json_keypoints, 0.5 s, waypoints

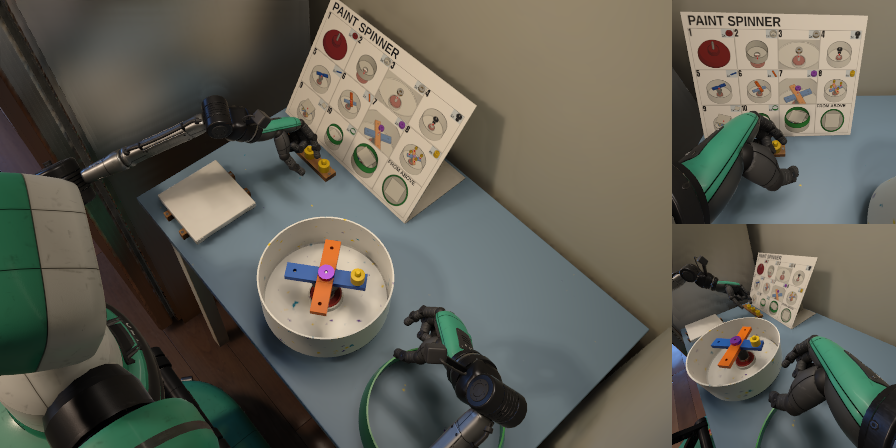R 458 -237 173, -33 55 -77, 86 52 1, 27, tips 15 18 124, 15 75 125, 6 43 74, -10 40 66, -22 39 60. L 592 189 108, 16 -58 -80, -97 -26 0, 23, tips 15 -20 124, 15 -73 126, 6 -43 74, -10 -40 66, -21 -40 59. Base. Camera 131 -439 1096, 35 40 -85, 77 -64 1
{"right": {"points": [497.4, -303.2, 265.1, 438.2, -249.1, 172.9, 478.2, -225.0, 173.1], "thumb": [15.5, 17.6, 124.3], "index": [14.7, 75.4, 125.4], "middle": [6.1, 43.3, 73.8], "ring": [-9.8, 40.2, 66.2], "little": [-21.6, 38.7, 59.7]}, "left": {"points": [573.2, 258.8, 203.8, 571.0, 183.8, 107.7, 613.0, 195.0, 107.8], "thumb": [15.2, -19.8, 124.3], "index": [15.2, -73.2, 125.6], "middle": [6.3, -43.4, 73.8], "ring": [-9.6, -40.3, 65.8], "little": [-20.9, -39.5, 59.2]}, "base": [0.0, 0.0, 0.000]}

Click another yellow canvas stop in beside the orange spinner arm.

{"right": {"points": [497.6, -303.2, 264.9, 438.3, -249.1, 172.7, 478.4, -225.0, 172.9], "thumb": [15.1, 17.0, 124.8], "index": [14.6, 75.4, 125.4], "middle": [6.2, 43.5, 73.6], "ring": [-9.8, 40.2, 65.9], "little": [-21.4, 38.7, 59.7]}, "left": {"points": [627.2, 388.6, 159.5, 625.5, 313.7, 63.3, 667.2, 325.0, 63.4], "thumb": [15.7, -19.5, 124.3], "index": [15.2, -73.0, 125.6], "middle": [6.3, -43.5, 74.0], "ring": [-9.7, -39.5, 66.2], "little": [-20.7, -39.5, 59.3]}}
